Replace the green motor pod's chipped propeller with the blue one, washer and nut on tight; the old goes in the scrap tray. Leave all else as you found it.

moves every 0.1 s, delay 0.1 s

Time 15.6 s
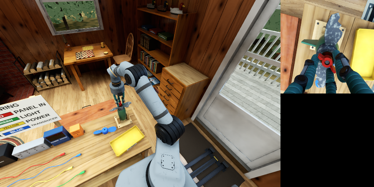C543 R462668401500600500599500488034e496572359

R500501499500502500500
R500500499500511500500
R500500500500523500500
R499500500500538500500
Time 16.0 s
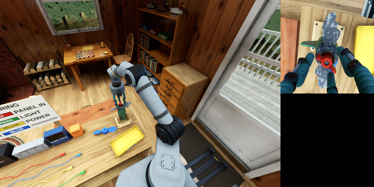C543 R462669400500600500598500481055e497572358

R499500500500549500500
R500500500500554500500
R501500500500555500500
R501500500499555500500
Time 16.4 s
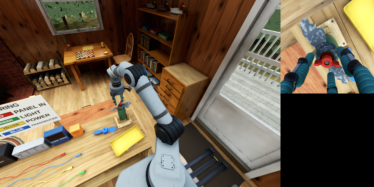C543 R462669400500600500555500417055e496572358

R500500500499555500500
R499500500500555500500
R500500500500555500500e502502500
R500500500500554500500
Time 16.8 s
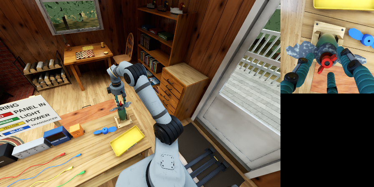C543 R462669400500600500474500403055e496571358

R501500500500554500500
R500500500500554500500
R499500500500555500500
R500500500500555500500
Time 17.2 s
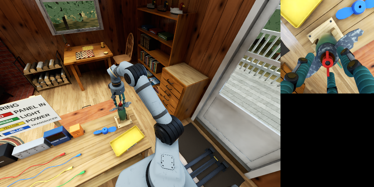C543 R462669400500600499411500454055e496572359

R501500500500555500500
R500500500500555500500e502501499
R499500500501554500500
R500500500500554500500
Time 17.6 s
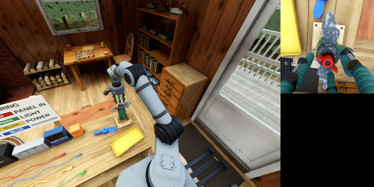C543 R462669400500600500407500535055e496572359

R500499500500554500500
R500500500500555500500
R500500500500555500500
R500500500500555500500
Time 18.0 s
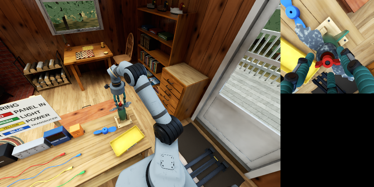C543 R462669400500600500463500593055e496571358

R500500500500555500500e501502500
R500500500500555500500
R500500500500551500500
R500500500500532500500
